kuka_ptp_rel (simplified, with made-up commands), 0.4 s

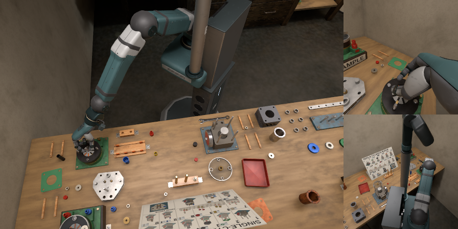R joints -82 56 78 -3 38, 138 742 122, -33 33 -88, 62 78 7, 8, tips 16 30 124, 15 64 125, 7 44 68. Torso joints 674. Base. Camera -372 771 1014, 30 -39 -87, -81 -59 -1

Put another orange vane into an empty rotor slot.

PTP_REL {A1 -1.65, A2 -2.67, A3 5.69, A4 -5.25, A5 -14.44}
GRIP(8.6)
SET_middle({middle_x 0.1, middle_y -0.2, middle_z 1.5})
